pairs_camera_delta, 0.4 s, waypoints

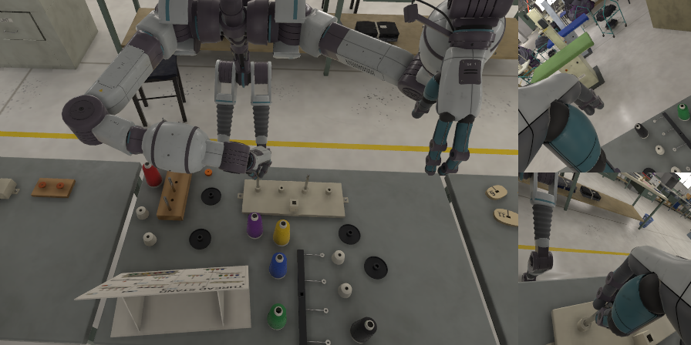R -8 4 1182, 0 58 82, 68 -60 42, 0, tips 22 48 153, 33 65 155, 9 68 154. L 327 -68 642, -1 58 82, 5 -82 58, 119, tips 21 14 152, 30 -130 154, 6 -130 154. Base. Camera 1850, 0 -58 -81

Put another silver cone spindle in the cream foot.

R: position x=+1 y=+7 z=+5 rotation rx=-0.3 ry=+0.2 rz=+0.2 thumb thumb_x=+0 thumb_y=+3 thumb_z=-1 index index_x=+0 index_y=-1 index_z=-1 middle middle_x=+0 middle_y=-2 middle_z=-1 | L: position x=+0 y=-1 z=+0 rotation rx=-0.2 ry=+0.1 rz=-0.1 | base forward=+1 left=+0 turn_left=+0.0
